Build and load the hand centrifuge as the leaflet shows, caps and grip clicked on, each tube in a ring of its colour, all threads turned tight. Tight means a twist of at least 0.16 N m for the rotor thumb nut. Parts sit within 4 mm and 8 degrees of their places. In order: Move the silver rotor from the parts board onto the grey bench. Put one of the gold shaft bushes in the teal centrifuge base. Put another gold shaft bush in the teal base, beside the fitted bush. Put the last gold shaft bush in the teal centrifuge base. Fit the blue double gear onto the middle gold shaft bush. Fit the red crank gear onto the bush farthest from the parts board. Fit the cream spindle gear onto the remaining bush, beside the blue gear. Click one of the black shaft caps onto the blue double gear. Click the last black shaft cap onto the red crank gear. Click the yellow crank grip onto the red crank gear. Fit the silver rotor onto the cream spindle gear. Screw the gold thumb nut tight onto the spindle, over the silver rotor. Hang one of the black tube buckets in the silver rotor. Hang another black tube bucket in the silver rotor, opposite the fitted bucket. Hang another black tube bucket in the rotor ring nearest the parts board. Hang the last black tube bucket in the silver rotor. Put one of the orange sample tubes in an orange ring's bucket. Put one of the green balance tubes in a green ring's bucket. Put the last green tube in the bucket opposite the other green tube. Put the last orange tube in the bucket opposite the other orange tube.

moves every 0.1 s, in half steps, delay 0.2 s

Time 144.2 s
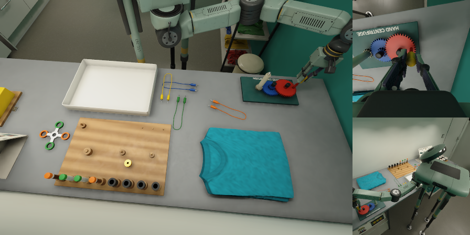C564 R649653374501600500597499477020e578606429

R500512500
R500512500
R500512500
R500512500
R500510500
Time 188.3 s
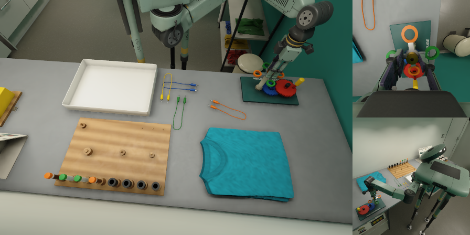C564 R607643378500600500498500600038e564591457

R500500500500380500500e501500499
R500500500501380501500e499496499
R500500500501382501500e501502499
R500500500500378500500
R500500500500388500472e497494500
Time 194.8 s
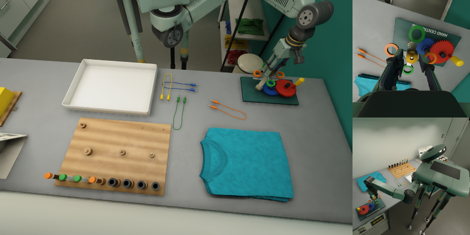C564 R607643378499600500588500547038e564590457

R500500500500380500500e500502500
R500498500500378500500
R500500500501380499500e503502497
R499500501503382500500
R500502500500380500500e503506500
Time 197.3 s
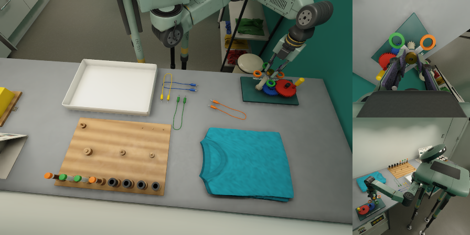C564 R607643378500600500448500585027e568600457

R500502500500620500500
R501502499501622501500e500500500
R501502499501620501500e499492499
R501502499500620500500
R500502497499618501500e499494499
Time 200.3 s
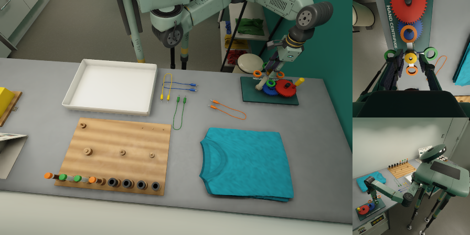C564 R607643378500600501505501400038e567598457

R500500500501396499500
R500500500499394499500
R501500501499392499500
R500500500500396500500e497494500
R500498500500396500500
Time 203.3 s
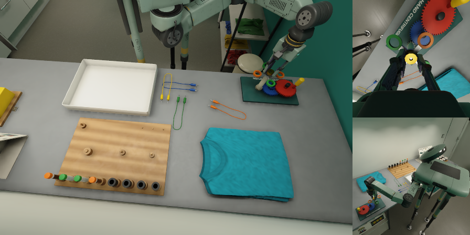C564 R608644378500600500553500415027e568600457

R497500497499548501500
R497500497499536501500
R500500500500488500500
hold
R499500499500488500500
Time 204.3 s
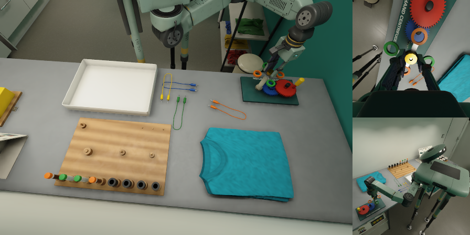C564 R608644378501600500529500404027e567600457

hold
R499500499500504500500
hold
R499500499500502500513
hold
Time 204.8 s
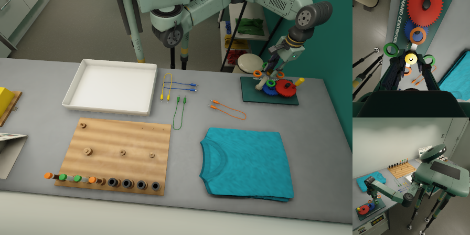C564 R608644378501600500523500403027e568600457

hold
hold
R501496501
R500476500
R494454495
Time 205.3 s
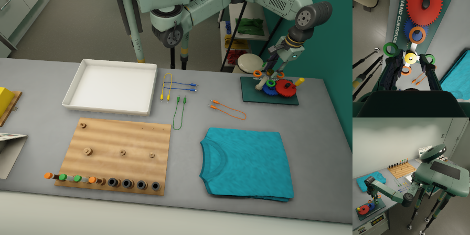C564 R608643378501600500523500403040e568600457

R473454476500502500500
R452468454
R430484431500504500500
R412494415501506501500
R403500410501506501500
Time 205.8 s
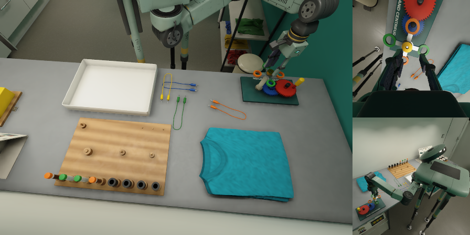C564 R600634371501600500522500402040e568594452

R400500407500506500500
R402500406499506501500
R403500407499506501500e509478419
R402502406499508501500e505478411
R403502407499508501500e501480406
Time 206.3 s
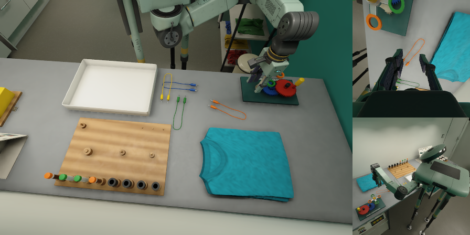C564 R574634346500600500516500401040e572589432

R405500409499508501500e498486401
R405500409499508501500e501512388
R400502405499508501500e497520381
R402502406499508501500
R403500407499510499500
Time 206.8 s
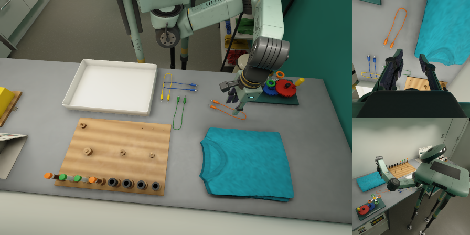C564 R545634319500600501508501400040e571588404

R405500409499510499500
R403500407499508501500
R402500406499508501500
R402500406497508500500
R402502406497506500500
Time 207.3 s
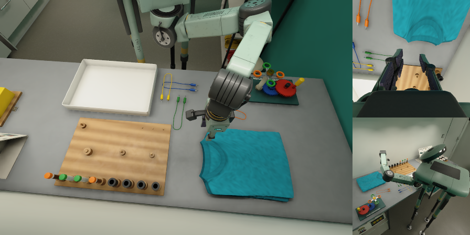C564 R522634296500600501501501400040e559587373

R403502404497506500500
R407504408497506500500
R406514407497506500500
R409528410497506500500
R427550426
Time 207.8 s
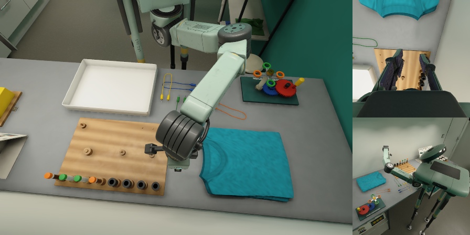C564 R493636269500600501494501400040e535590347

R451566447
R476568470
R495560488
R503534497
R504512501500500500500
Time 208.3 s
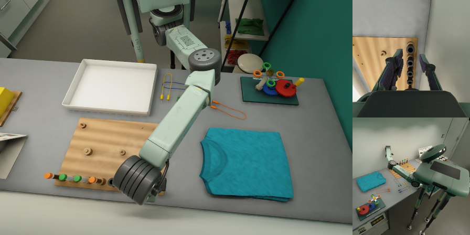C564 R480651257500600500492500400040e521600337

R503500500
hold
hold
hold
R497526506
R495550509
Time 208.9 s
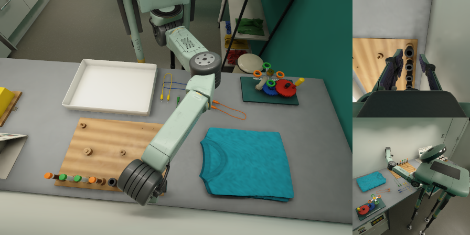C564 R480652257500600500492500400040e522600337

R497556506
R499540501499498499500
R500522503
R500506500500500500500
hold
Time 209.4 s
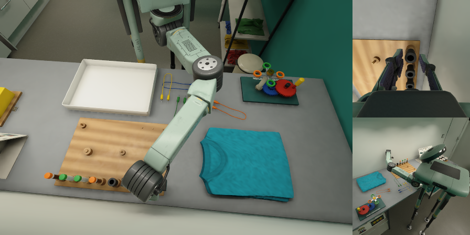C564 R480663258500600500493500400040e525605337

R500500500500500500460
hold
hold
hold
hold
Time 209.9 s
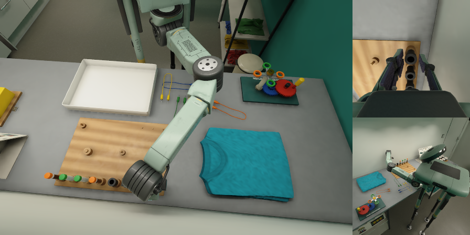C564 R480663259500600500493500400032e525605337

hold
hold
hold
R500496500
R500480500
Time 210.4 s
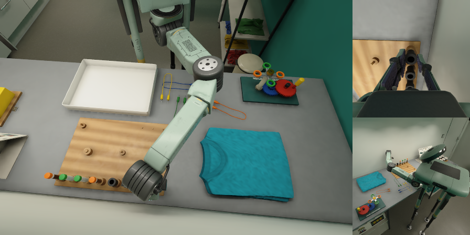C564 R480663259500600500493500400028e525605337

R500462500
R500452500
R500456500
R499474499
R499492501
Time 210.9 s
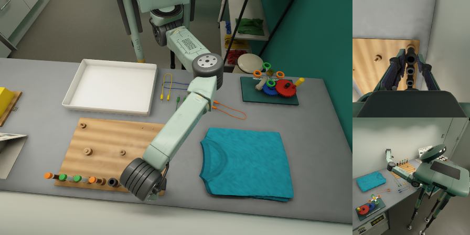C564 R480655259500600500493500400028e523601338

hold
R500500500
R500494500
R501472501
R507442507
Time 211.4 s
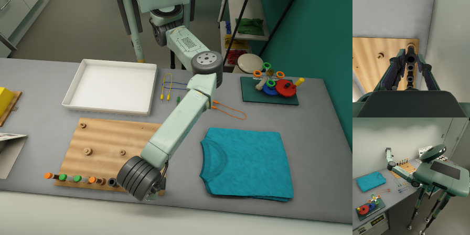C564 R480653259500600500493500400028e523600338

R527412521500498500500
R546396539500494500500
R568408559501488501500
R586424572501482501500
R598446580503476500500
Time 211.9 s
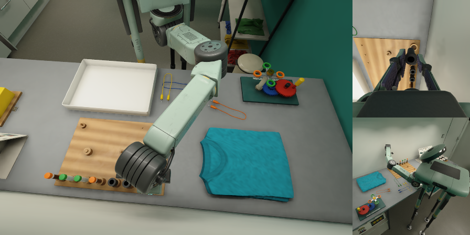C564 R487633265500600499496499400028e530589345

R604460588503472500500e584462592
R607474591503468500500e586478596
R607482591503468500500e584504592
R609490591503466500500e579510595
R611496592503462500500
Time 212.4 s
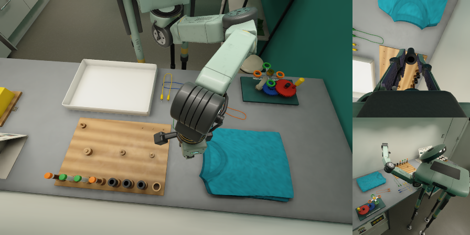C564 R513621287500600499520499402028e553582369

R610498593501462501500
R610500593501462501500
R611502592503460500500
R608502589503460500500
R607500591501462501500
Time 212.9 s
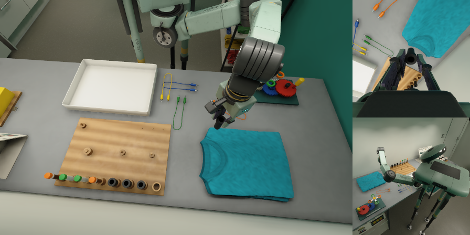C564 R542620311500600499552499415028e568583398

R610500593501462501500
R608500592501464499500
R606500588501466499500
R609502591501468499500e501518579
R610502593501470501500e501522571
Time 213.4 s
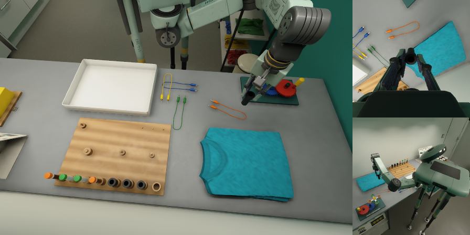C564 R571620335500600500578500437028e571585424

R607500591501474499500
R604502588501476499500
R589512575501482499500
R571524559501486499500
R540538531
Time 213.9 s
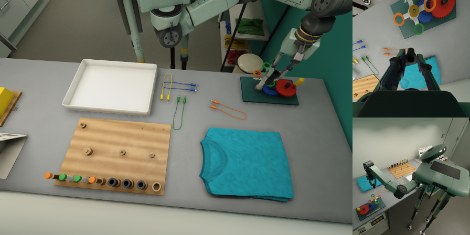C564 R601621361499600500592501460028e571590441

R515544511
R501532501
hold
R500500500
hold
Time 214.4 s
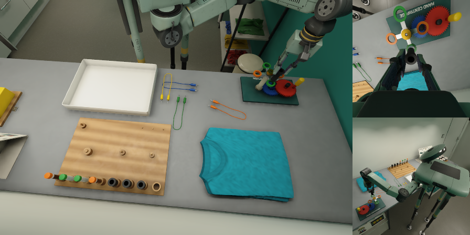C564 R606629366500600501593500463028e571594444

hold
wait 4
R500502500
R501508499
R501512499500500497500
R500512500
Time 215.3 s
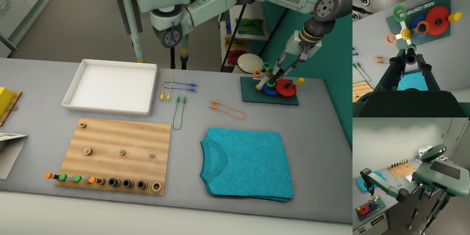C564 R607630365500600500593500463028e571595444

R500512500
R500512500
R500512500
R500510500
R500510500
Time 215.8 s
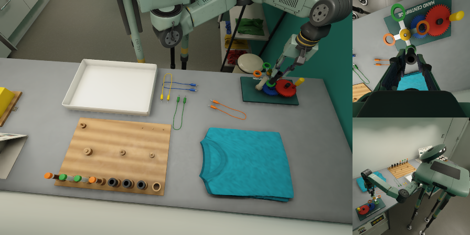C564 R607633365501600500593499462028e571596445

R500512500
R500512500
R500512500
R500510500
R500510500
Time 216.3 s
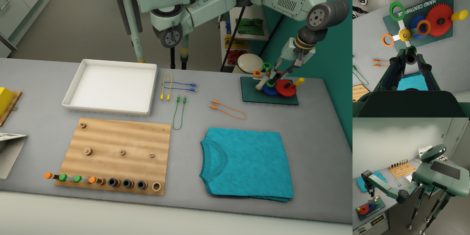C564 R607636365501600500593499462028e572598446

R500512500
R500512500
R500512500
R500512500
R500512500
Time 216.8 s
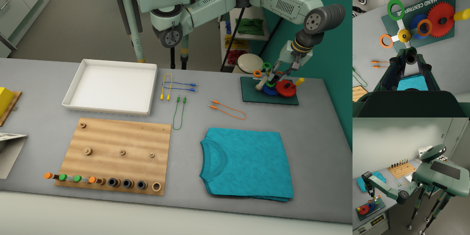C564 R607639365501600500593499463028e572599446

R500510500
R500510500
R500512500
R500512500
R500510500
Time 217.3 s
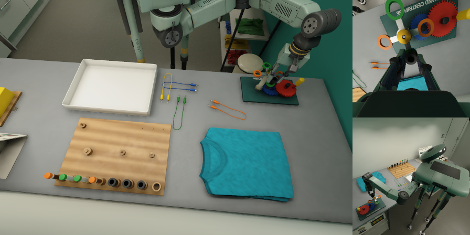C564 R607642365501600500593499462028e572601447

R500510500
R500510500
R500506500
hold
hold
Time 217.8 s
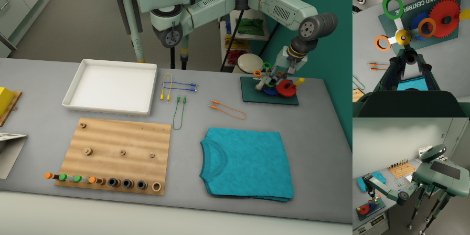C564 R607645365501600500593499463028e572602447

R500500500500500500512
hold
hold
hold
hold
hold
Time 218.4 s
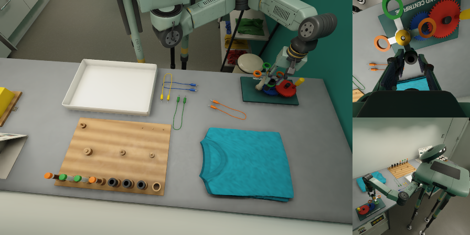C564 R607645365501600500593499463040e572602447

R500496500
R499474499
R490454493
R469454478500504500500
R444468458500510500500
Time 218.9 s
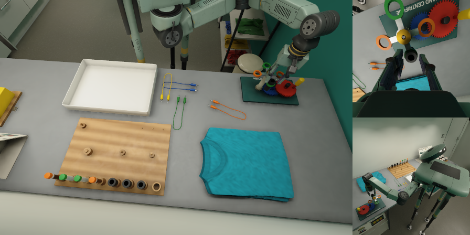C564 R605638364501600500593499462040e572599446

R417484436500516500500
R400494423500520500500
R394500421500522503500
R394500421500526503500
R391500418499528501500
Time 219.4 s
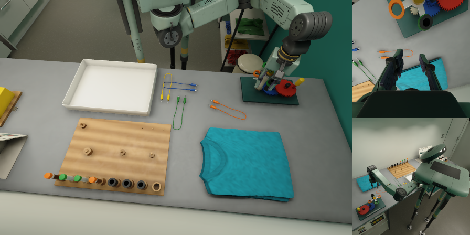C564 R584635348501600500586499449040e574595436

R391500418499530501500
R394500421499532501500
R391500418499534501500
R391500418500534500500
R389500416500534500500
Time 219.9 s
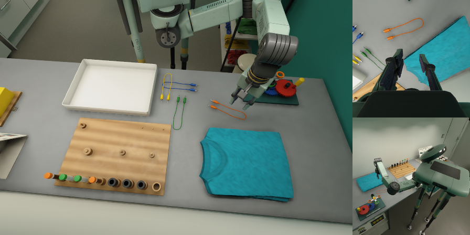C564 R552635324501600500566500425040e574593413

R394500418499534501500
R394502421499536501500
R392500419499536501500
R389500416499536501500
R394500418499534501500
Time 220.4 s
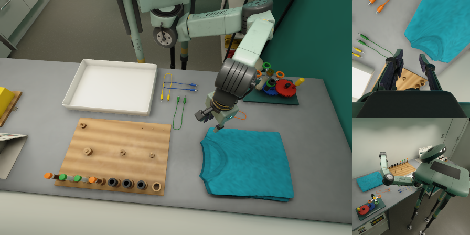C564 R526635305501600500541500409040e566591383

R394500418499532501500
R391500418499532501500
R391500418497530500500
R392502416497528500500
R394504418497526500500
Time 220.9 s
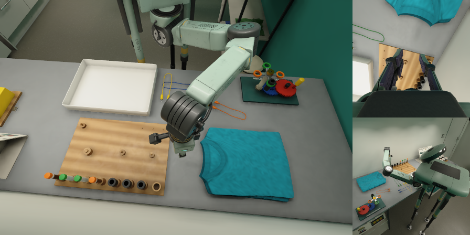C564 R496635283500600501512501401040e547592356

R394512418499522501500
R403526423499518499500
R420548436499514499500
R444564455497508500500
R475566474
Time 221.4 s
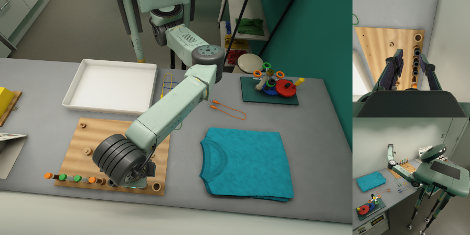C564 R469641263500600501492501400040e517597336

R495556490
R503532497
hold
hold
R501500501
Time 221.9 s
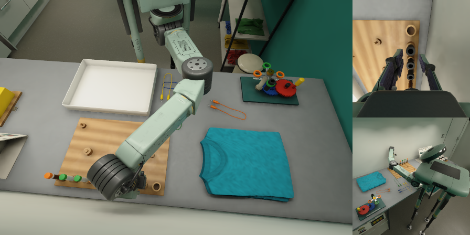C564 R466652260500600500491500400040e515602334

hold
hold
R500502500500502500500
R500516500
R501532501
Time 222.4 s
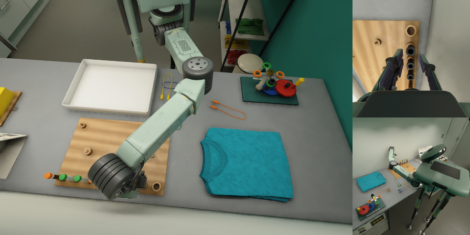C564 R466652260500600500491500400040e516603334

R501542501
R501544501
R501538501
R501526499
hold
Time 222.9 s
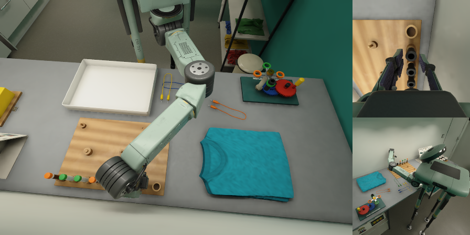C564 R466662260500600500491500400040e518607334

R500504500500502500500
R500500500500502500460
hold
hold
hold
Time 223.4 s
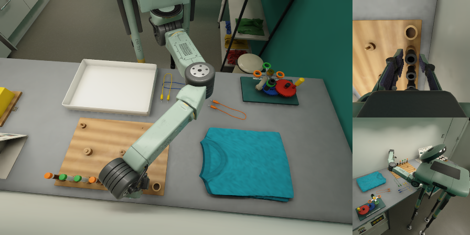C564 R466663260500600500490500401033e518608334

hold
hold
R500496500
R500480500
R499462501
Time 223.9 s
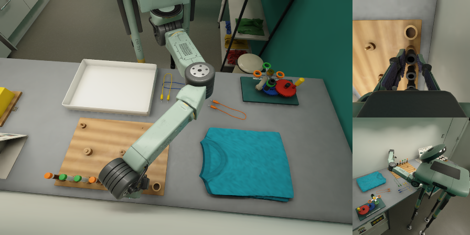C564 R466663260500600500490500401028e518608334

R499454501
R500456500
R500472500
hold
hold
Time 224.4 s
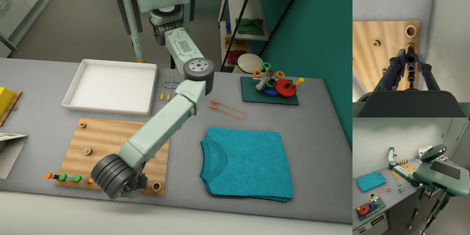C564 R466653260500600500490500401027e516603334

hold
R503472503
R507440507
R524410521500498500500
R545400540501496499500
R567406560501492499500
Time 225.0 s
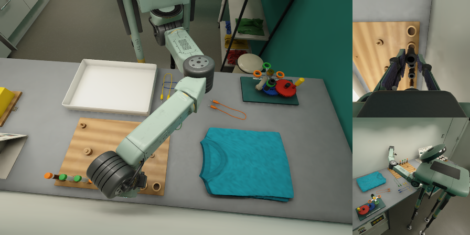C564 R467645261500600500490500401027e517598336

R580426575501490501500
R594444584501488501500
R601458591503486500500
R601474594503484500500
R603482595503482500500
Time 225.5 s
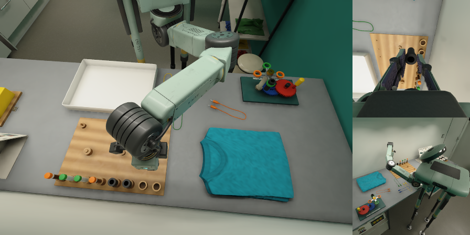C564 R487624279500600499498499400027e540587353

R604490597503480500500
R603496595503480500500
R603500595503480500500
R604500597503480500500
R603502595503480500500
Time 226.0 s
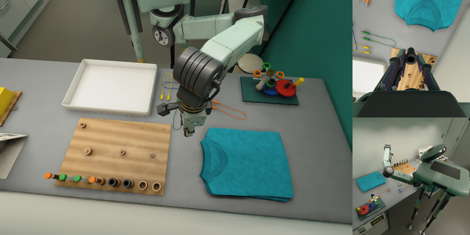C564 R514620304500600499515499401027e563586381

R602502592503478500500
R604502594503478500500
R604500597501478501500
R604500597501478501500e505498629
R603502595503478500500e492488625
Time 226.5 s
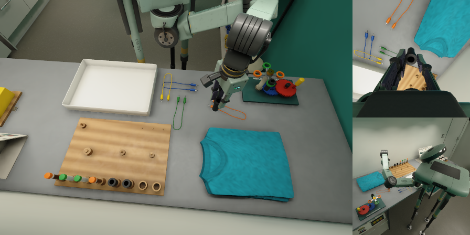C564 R542620330500600500534500406027e574591412

R603500595501480499500e490504612
R604502594501480499500e481502607
R605502595501480499500e473494602
R603500595501480499500e473500589
R603500595500482500500e473502578
